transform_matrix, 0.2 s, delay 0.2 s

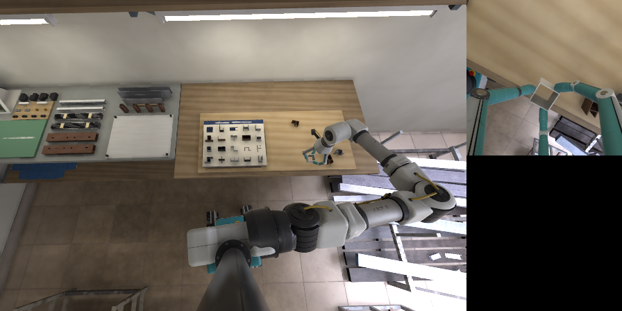R 352 -490 941, 0 0 -100, -12 -99 0, 39, tips 0 -24 199, 24 12 199, -23 12 199. Base. Camera 29 -21 1975, 36 -4 -93, -14 -99 -1
matrix: 0.993 -0.122 -0.001 0.352 -0.122 -0.993 -0.001 -0.490 0.000 0.001 -1.000 0.941; gripper: 0.039; thumb: 0.000 -0.024 0.199; index: 0.024 0.012 0.199; middle: -0.023 0.012 0.199
base: 0.000 0.000 0.000

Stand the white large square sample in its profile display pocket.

matrix: 0.992 -0.123 -0.002 0.414 -0.123 -0.992 0.001 -0.376 -0.003 0.000 -1.000 0.942; gripper: 0.024; thumb: 0.000 -0.021 0.198; index: 0.017 0.009 0.197; middle: -0.016 0.009 0.198
